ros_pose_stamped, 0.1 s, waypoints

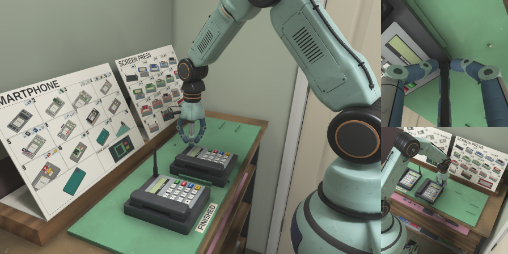R 431 -213 66, 0 0 -100, 32 -95 0, 21, tips 0 -19 146, 16 9 147, -16 9 147. Base. Camera 150 642 526, 29 -86 -41, -95 -32 2
pose: {position: {x: 0.4312, y: -0.2131, z: 0.0662}, orientation: {x: 0.987, y: 0.163, z: 0.000, w: 0.001}}
gripper: {position: 0.0215}
thumb: {thumb_x: 0.0000, thumb_y: -0.0187, thumb_z: 0.1464}
index: {index_x: 0.0161, index_y: 0.0094, index_z: 0.1470}
middle: {middle_x: -0.0164, middle_y: 0.0095, middle_z: 0.1466}
base: {forward: 0.0000, left: 0.0000, turn_left: 0.000}

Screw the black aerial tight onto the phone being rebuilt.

pose: {position: {x: 0.4312, y: -0.2138, z: 0.0661}, orientation: {x: 0.876, y: 0.483, z: 0.000, w: 0.001}}
gripper: {position: 0.0224}
thumb: {thumb_x: 0.0000, thumb_y: -0.0194, thumb_z: 0.1465}
index: {index_x: 0.0159, index_y: 0.0093, index_z: 0.1470}
middle: {middle_x: -0.0169, middle_y: 0.0101, middle_z: 0.1466}
base: {forward: 0.0000, left: -0.0004, turn_left: 0.000}
